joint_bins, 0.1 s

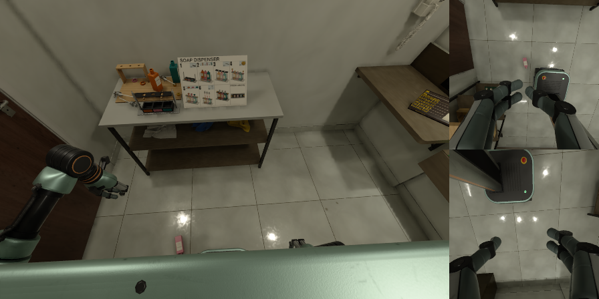R joints -56 12 135 7 -78 9, 126 -262 888, 0 0 -100, 100 0 0, 75, tips 0 -47 145, 12 45 147, -12 45 147. L joints -9 46 121 46 -102 112, 363 372 1004, 1 0 -100, 1 -100 0, 4, tips 0 10 146, 12 -10 147, -12 -10 146. Torso joints 865. Base. Camera 120 -2 1615, 56 -3 -83, -5 -100 0

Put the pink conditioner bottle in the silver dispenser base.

128 127 128 127 128 127 152 128 128 128 128 128 128 128 128 128 127 129 128 129 129 129 7 128 128 128 128 128 128 128 128 128 128 112 128 128
